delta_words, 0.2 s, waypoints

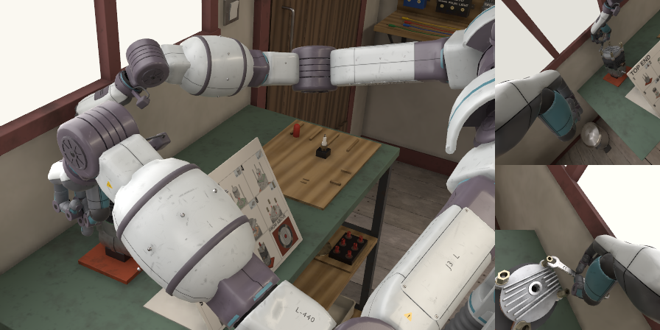R -331 763 1350, -5 99 15, -100 -5 -4, 0, tips 24 45 134, 27 70 136, 9 56 80. L -246 638 853, 0 100 0, 67 0 -75, 0, tips 29 -55 100, 26 -61 154, 8 -55 93. Base. Camera 1038, 2 51 86, 100 -3 0

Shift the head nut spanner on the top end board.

R right 1 near 1 tipaway 0t501512494i502489494m500500500 L right 0t500500500i500501500m500500500 B500500500
